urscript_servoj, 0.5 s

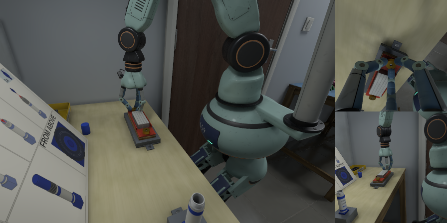R joints 20 18 131 10 23 149, 311 -124 51, 0 1 -100, -100 -4 0, 20, tips 0 -18 146, 15 8 146, -16 10 147. Torso joints 200. Base. Camera 360 469 337, -27 -85 -45, -96 27 7
servoj([0.3518, 0.3086, 2.2796, 0.1802, 0.3933, 2.5926])
rq_move(220)
set_thumb([0.000, -0.018, 0.146])
set_index([0.015, 0.008, 0.146])
set_middle([-0.016, 0.010, 0.147])
set_torso([0.200])
set_base([0.000, 0.000, 0.0000])

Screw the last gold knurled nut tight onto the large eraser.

servoj([0.3512, 0.2937, 2.2749, 0.1635, 0.4162, 2.1156])
rq_move(212)
set_thumb([0.000, -0.019, 0.146])
set_index([0.017, 0.009, 0.146])
set_middle([-0.017, 0.011, 0.147])
